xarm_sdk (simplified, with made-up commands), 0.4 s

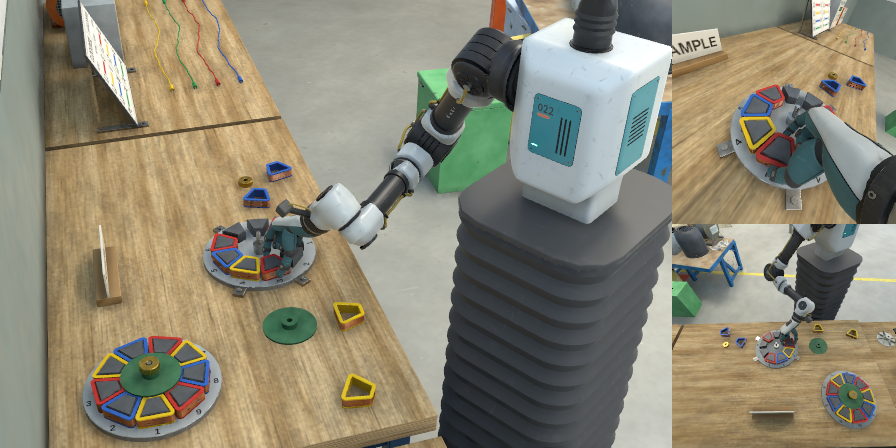R 276 -485 32, 39 -12 -91, -29 -96 0, 34, tips 16 13 124, 14 79 125, 6 45 63, -10 43 56, -22 41 51. Base. Camera 1193 579 1093, -59 -57 -57, -69 72 0
arm.set_servo_cartesian([276.4, -485.2, 31.9, -180.0, -23.9, -16.9])
arm.set_gripper_position(305)
arm.move_thumb(15.8, 12.7, 124.4)
arm.move_index(14.4, 79.5, 125.3)
arm.move_middle(6.3, 44.7, 62.9)
arm.move_ring(-10.4, 43.1, 56.1)
arm.move_little(-21.8, 41.3, 50.6)
base.move(0.0, 0.0, 0.0)

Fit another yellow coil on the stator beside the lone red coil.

arm.set_servo_cartesian([281.9, -461.6, 75.4, -182.8, -20.2, -2.8])
arm.set_gripper_position(421)
arm.move_thumb(15.2, 4.3, 124.5)
arm.move_index(14.6, 88.4, 125.4)
arm.move_middle(6.3, 44.2, 70.5)
arm.move_ring(-10.4, 42.5, 60.8)
arm.move_little(-20.9, 39.3, 55.6)
